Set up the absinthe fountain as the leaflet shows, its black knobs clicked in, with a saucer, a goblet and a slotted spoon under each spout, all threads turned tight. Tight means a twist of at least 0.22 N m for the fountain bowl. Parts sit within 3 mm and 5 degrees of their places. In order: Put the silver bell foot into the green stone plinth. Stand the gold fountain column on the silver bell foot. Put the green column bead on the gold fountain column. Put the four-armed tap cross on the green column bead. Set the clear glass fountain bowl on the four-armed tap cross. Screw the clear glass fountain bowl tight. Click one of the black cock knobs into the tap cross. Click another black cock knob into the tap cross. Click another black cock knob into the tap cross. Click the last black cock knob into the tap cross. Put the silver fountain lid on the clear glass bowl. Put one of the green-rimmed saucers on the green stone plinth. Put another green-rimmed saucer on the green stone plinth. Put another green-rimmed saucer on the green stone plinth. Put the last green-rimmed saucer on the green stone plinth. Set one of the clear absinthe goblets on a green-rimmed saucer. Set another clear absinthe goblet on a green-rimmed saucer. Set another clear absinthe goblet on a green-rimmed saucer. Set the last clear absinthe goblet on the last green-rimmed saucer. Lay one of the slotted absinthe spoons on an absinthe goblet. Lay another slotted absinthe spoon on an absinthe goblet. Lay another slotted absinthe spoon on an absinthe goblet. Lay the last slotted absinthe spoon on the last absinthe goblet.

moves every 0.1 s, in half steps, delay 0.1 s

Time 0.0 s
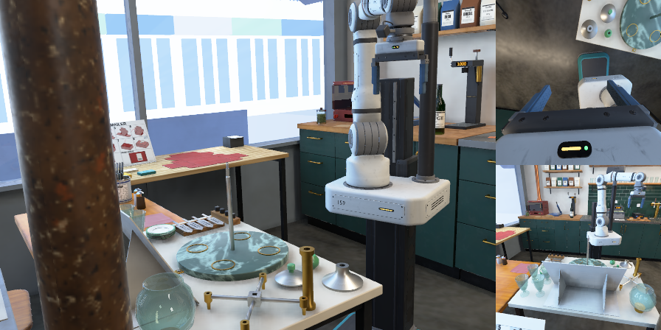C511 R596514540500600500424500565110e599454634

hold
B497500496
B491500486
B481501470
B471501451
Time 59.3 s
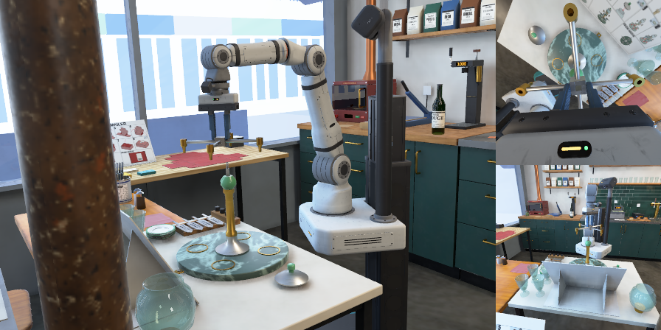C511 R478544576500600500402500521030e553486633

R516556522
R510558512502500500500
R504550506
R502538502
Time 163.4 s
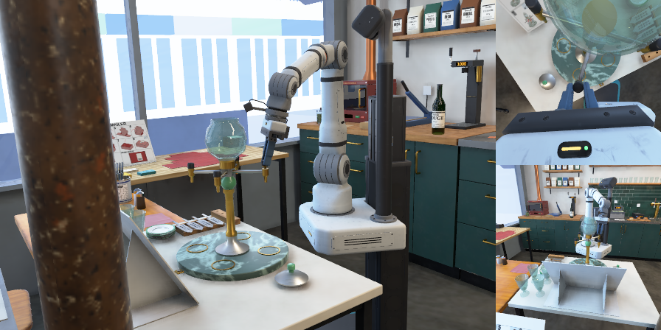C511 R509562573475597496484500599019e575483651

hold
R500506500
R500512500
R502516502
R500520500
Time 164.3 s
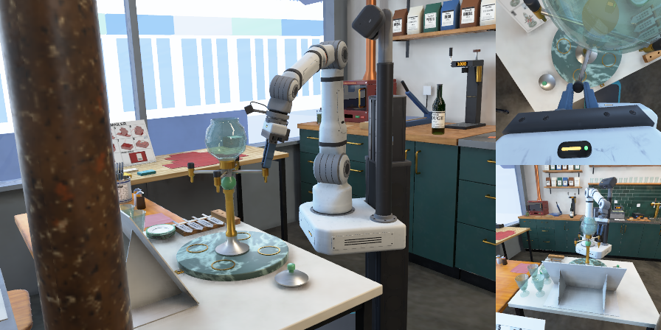C511 R509564573474596495484500599019e575483651

hold
R500506502
R500498502
R500496502
hold
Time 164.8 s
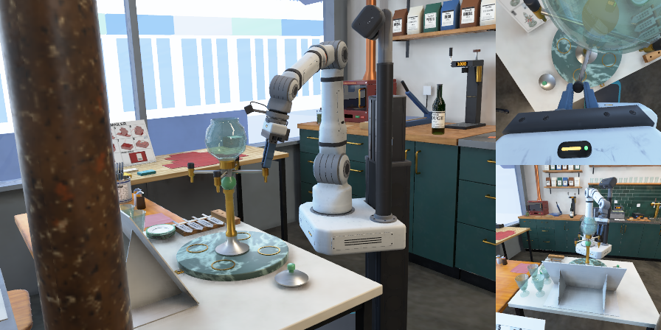C511 R509564573474597496484500599019e575483651

hold
R500498500502500500519
hold
R502498500
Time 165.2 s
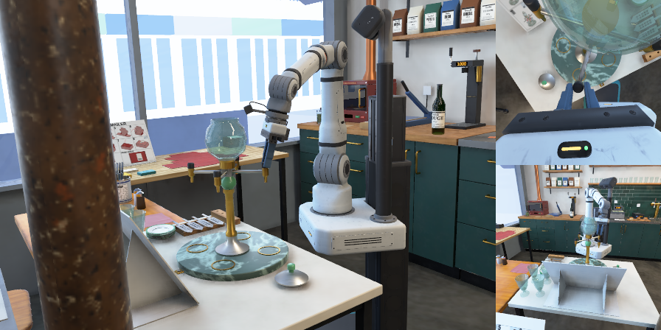C511 R509564573475597496484500599030e575483650

hold
hold
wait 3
R500476500
R500452498
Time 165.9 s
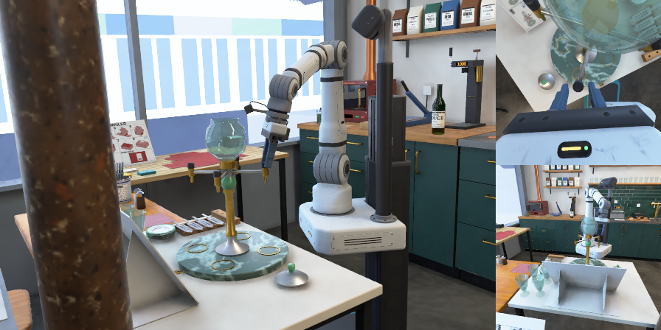C511 R509564573475597497484499599038e575483651

R504440490500496498500
R510448476500492496506
R515474454502488494500
R521506436502484492500
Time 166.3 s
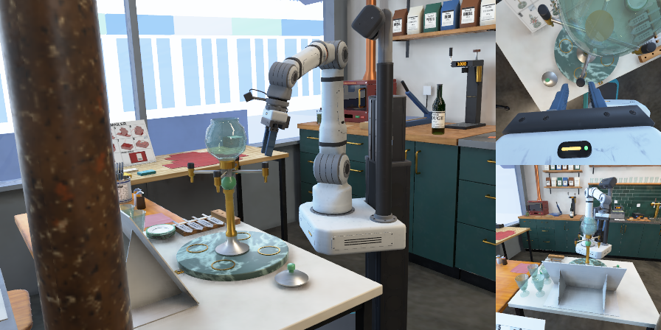C511 R510553570476597495480500598038e574483650

R525544424504476490500
R525572420504468488500
R523588424504464488500
R519596430504466488500
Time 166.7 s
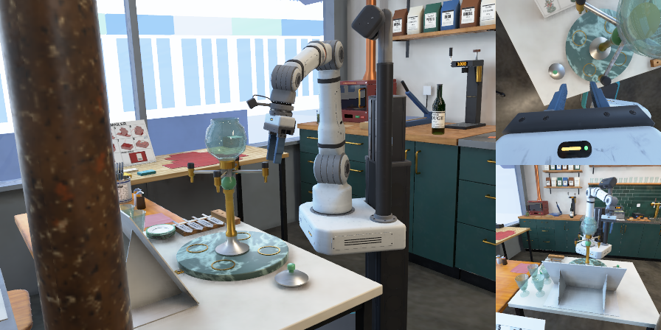C511 R515563555484599495463499593044e567484636

R517600438504468490500
R515604442504472492500
R513606446504474492500
R511608450504476492500
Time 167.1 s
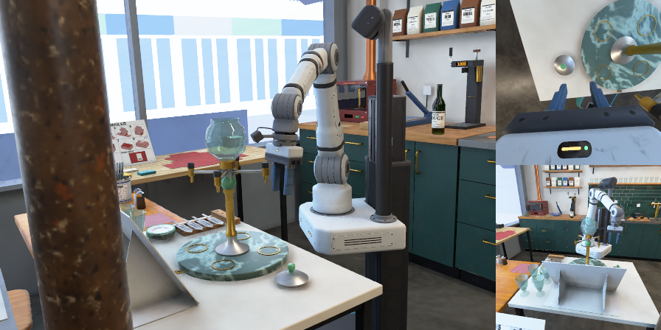C511 R518580544491599496446499584044e562486625

R507608454504480492500
R507608456504482494500
R507606460504482494500
R506600466504484494500
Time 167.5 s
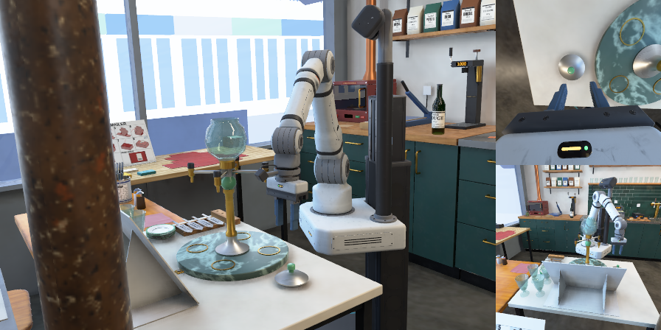C511 R520605533497600499433499574044e554495603

R504582476502488496500
R502558486
R502530494500496500500
hold
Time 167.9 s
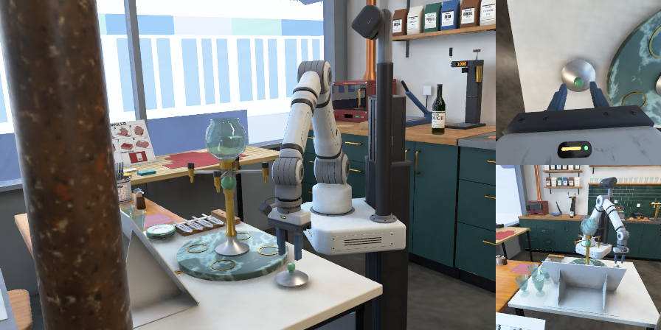C511 R521620529500600500428500570044e550501595

hold
hold
hold
R502510504
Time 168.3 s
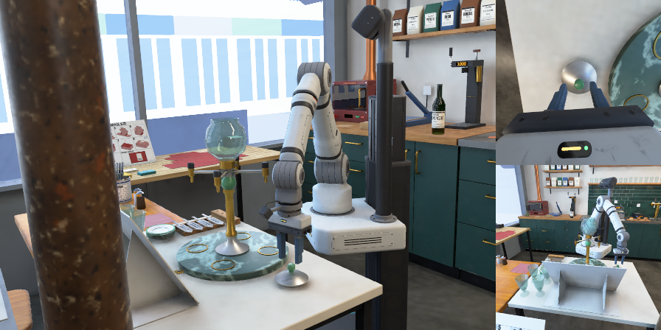C511 R521620529500600500428500569044e550501594

R504520508
R504526508
R502524504
R500520500
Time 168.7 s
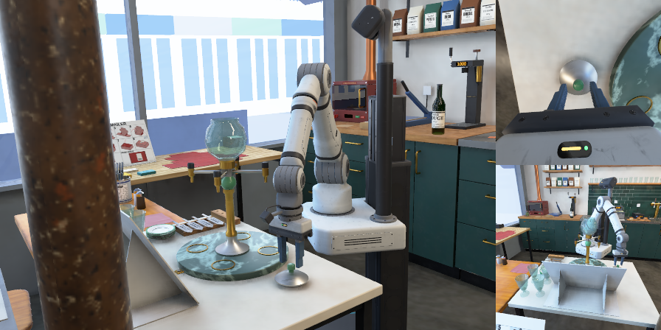C511 R522625530500600500428500569044e550502593

R500518500
R500512500
hold
hold
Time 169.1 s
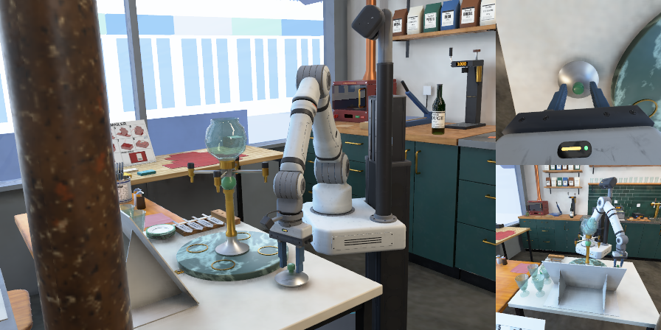C511 R522627530500600500428499569044e549504592

R500498500500500500460
R500498500500500500460
R500500500500500500460
R500500500500500500460
hold
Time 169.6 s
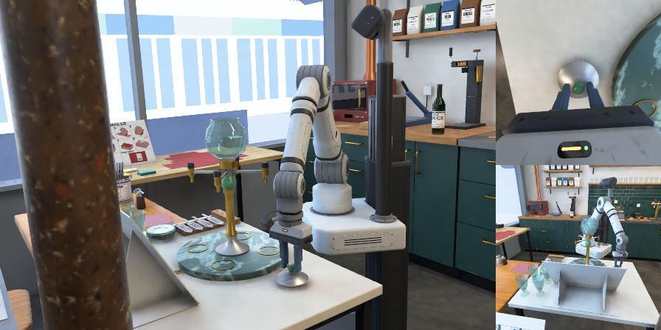C511 R522627530500600500428499569023e549503592

hold
hold
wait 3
R500480500
R498458502
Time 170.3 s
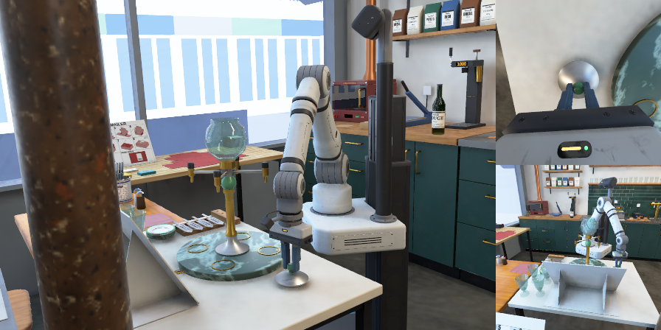C511 R522627530500600501428499569020e549503592

R494428508498502500500
R488408514
R484390520
R482382522
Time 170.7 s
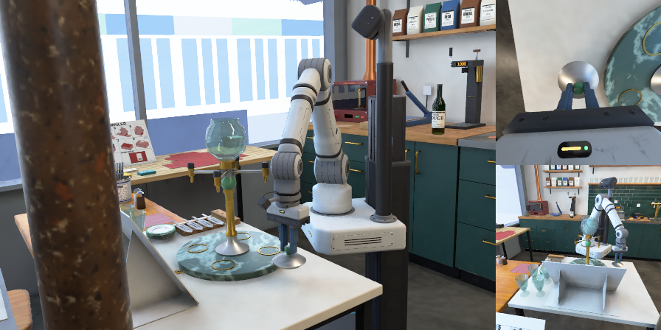C511 R519609532500600499428500569020e552496602

R480378526502502500500
R478378528
R478380530
R478380530
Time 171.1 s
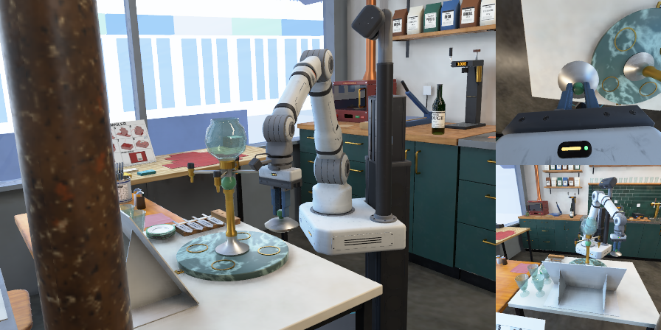C511 R515585538500600500429500570020e556490615

R476380530
R476380532500502500500
R474380532
R474380532500502500500
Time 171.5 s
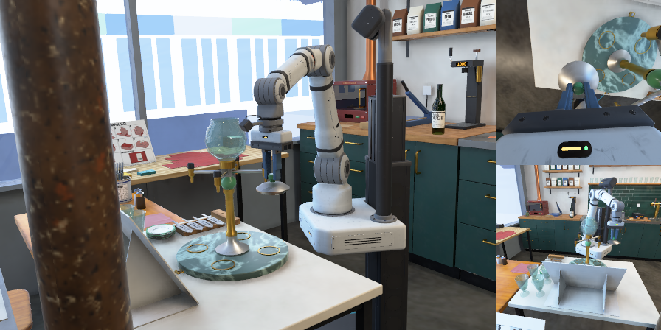C511 R511561544500600499429500571020e559487624

R474382534502502500500
R475384536502504500500
R473384538500506500500
R471384538500506500500
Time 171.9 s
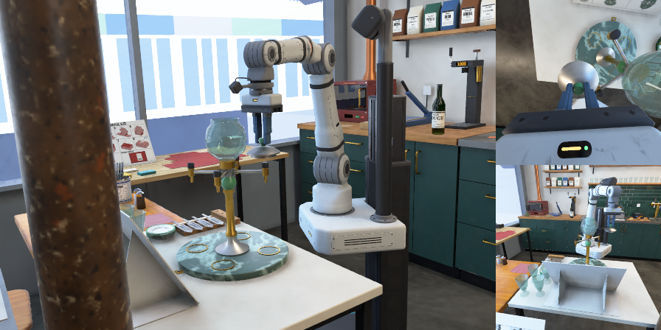C511 R505537551500600500431500572020e559486628

R467388544500508500500
R463394549502510500500
R451414561502512500500
R437436571500510500500
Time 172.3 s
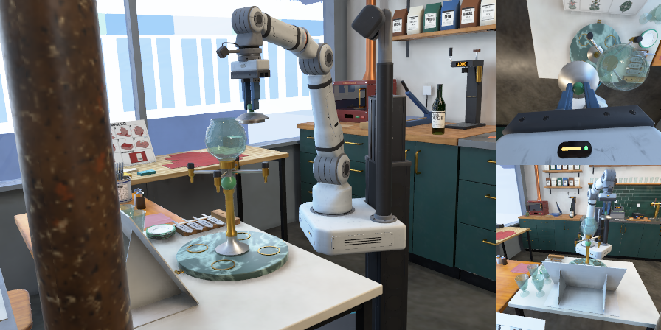C511 R498516561500600500436500577020e556486628

R427462579500510500500
R425478579500508500500
R437490565502506500500
R453496547
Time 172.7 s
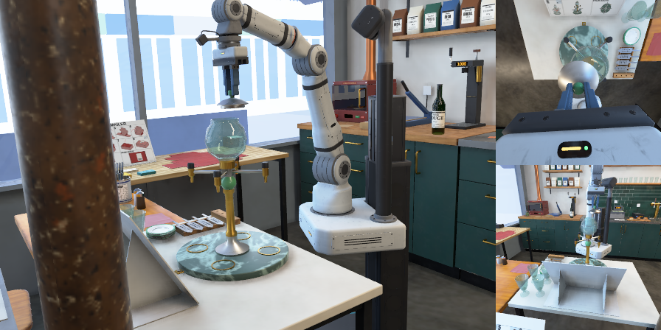C511 R484510576501600499440501580020e551487630

R474498524502502502500
hold
hold
hold
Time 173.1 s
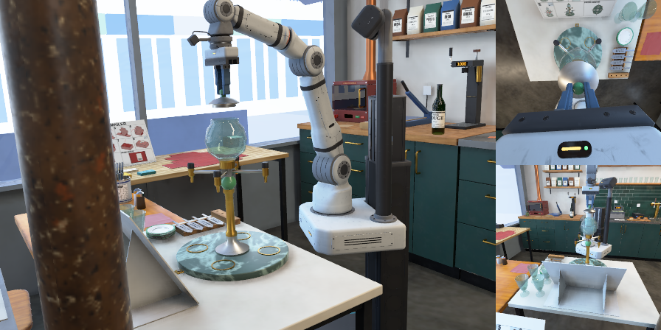C511 R480510579500600500441500581020e550487631

hold
R498518500
R498536500
R498542500
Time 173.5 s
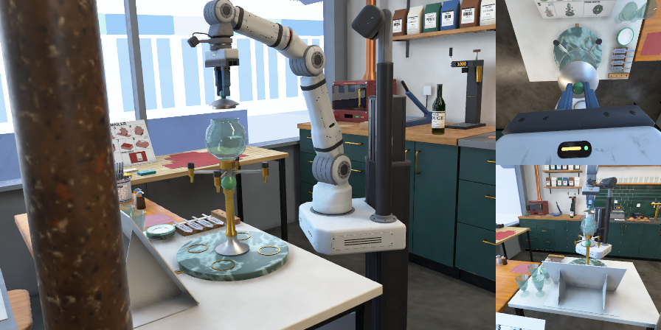C511 R480514579500600500441500581020e551487631

R500534500
R500526500
R500518500
R500510500
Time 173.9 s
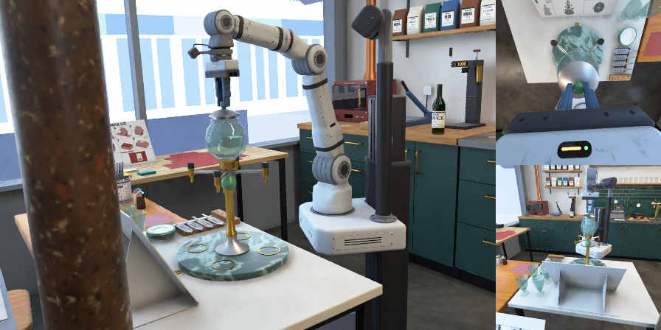C511 R480520579500600500441500581020e553486633

hold
hold
hold
R500504500
R500510500
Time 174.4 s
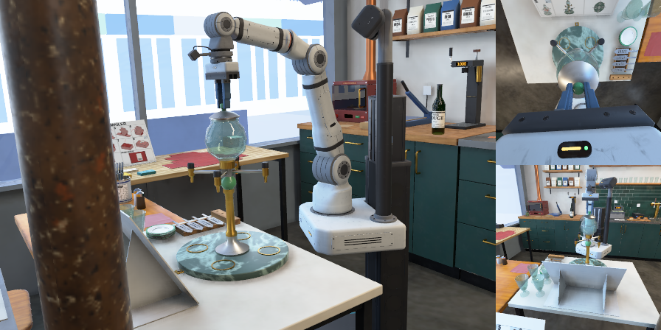C511 R480520579500600500441500581020e553486633

hold
R500502500
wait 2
R500502500500500500523
hold
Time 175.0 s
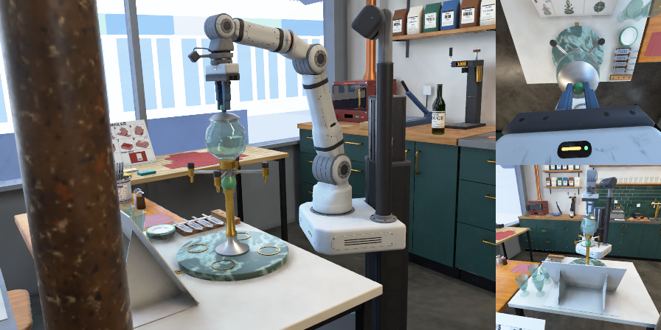C511 R480521579500600500441500581020e553486633

R500502500
hold
hold
hold
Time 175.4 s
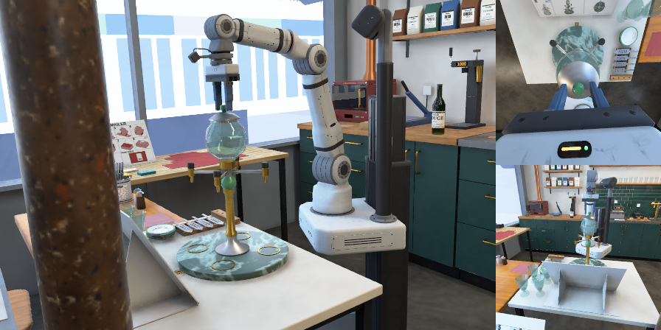C511 R480522579500600500441500581043e553486633

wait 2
R500474500
R496450502498502500500
R482440512496510504500
R464450527494520510540
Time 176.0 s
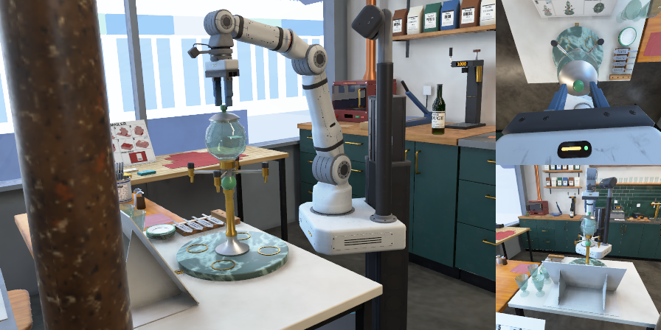C511 R479515580500600499442500581043e551486632

R437478547490532518540
R419510561486538526540
R415546569484540532540
R423570567486536534540
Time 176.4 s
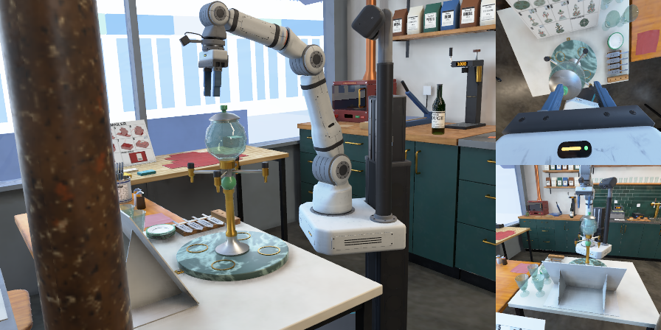C511 R466513589486599494461500592067e553485637

R437586567490530532538
R447594567494524526500
R457600567496522520500
R463604565498518516500
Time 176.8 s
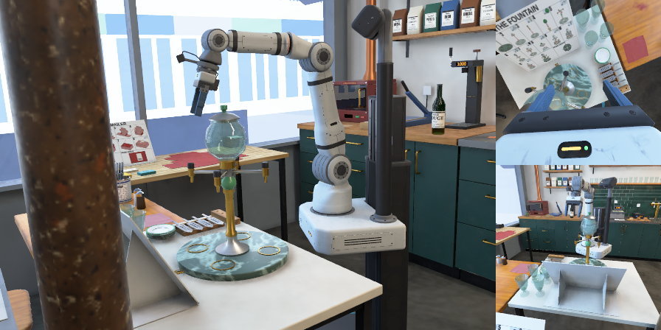C511 R455528601467594492478500598099e560484642

R467608560500516512500
R467608558500514508500
R465610553500514506500
R461612549500514506500
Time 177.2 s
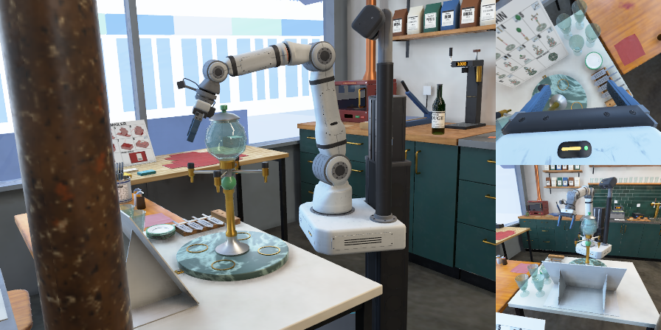C511 R448549613458591496490500599110e561484644

R457612541500514506500
R453612537500514504500
R448610531500514504500
R444610527500514504500
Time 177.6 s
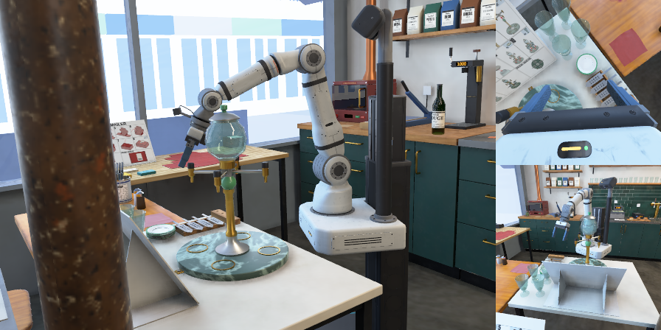C511 R438574623455589500501500600110e547486642

R442610521500514504500
R440610519502514504500
R438610517502514504500
R438608515500512504500
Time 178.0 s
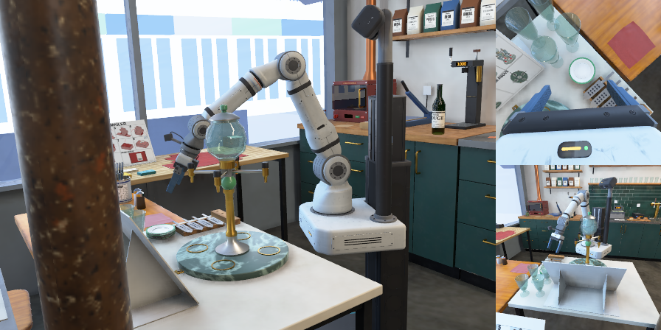C511 R427596628453588505511500599110e529494639

R440606513500512504500
R446600511500512504500
R460582505500510504500
R474560502500508504500
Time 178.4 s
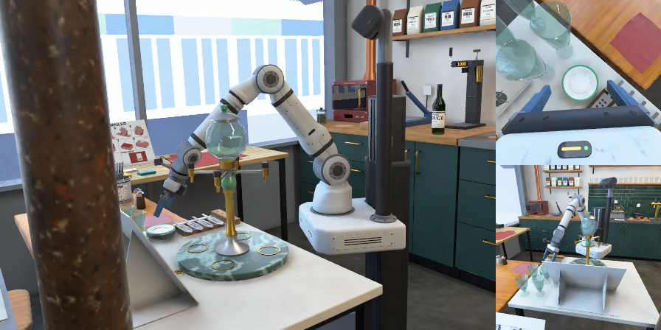C511 R415616630452587509519500598110e512504637

R490530500
R496510500
R500500500
hold
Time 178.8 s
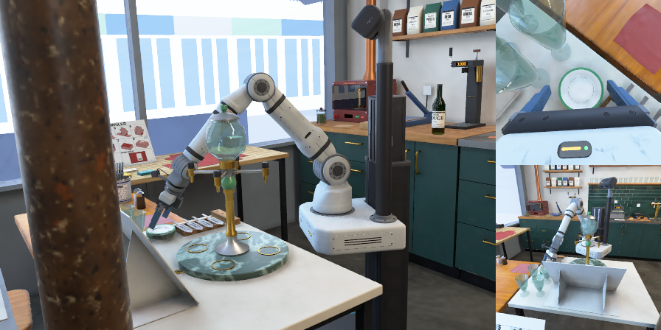C511 R413622631451587510522500598110e509507636

hold
R500514504
R500528506502500500500
R502534506
